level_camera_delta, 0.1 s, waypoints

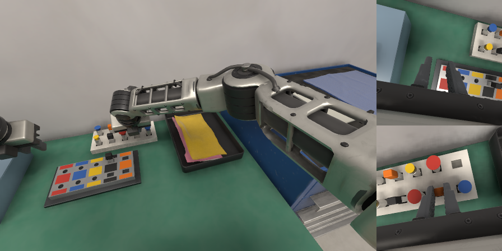R -190 410 467, -16 84 52, 96 0 29, 17. L -417 346 319, -15 87 47, 96 0 29, 28. Base. Head -20 40. Camera 466, 0 64 77, 100 0 0

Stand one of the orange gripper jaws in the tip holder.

R500477496500500500483 L500500500500500500500 B500500500 E500501
